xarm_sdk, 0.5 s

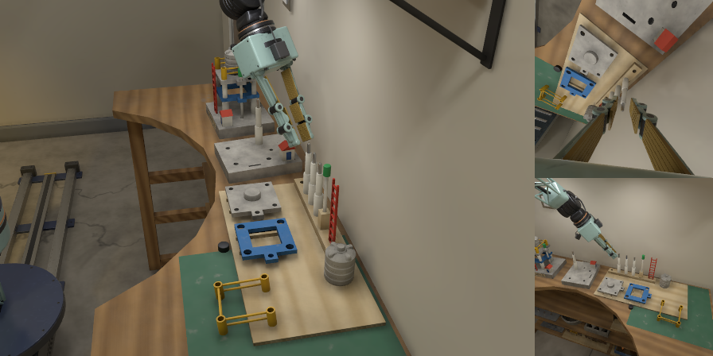R 946 -322 173, 29 -49 -82, 86 52 0, 31. Camera 662 -1455 772, 16 84 -53, 98 -19 -1
arm.set_servo_cartesian([946.4, -321.8, 173.1, -179.8, 34.6, 121.2])
arm.set_gripper_position(148)

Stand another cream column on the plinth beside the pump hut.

arm.set_servo_cartesian([958.3, -341.8, 140.1, -179.8, 34.6, 121.2])
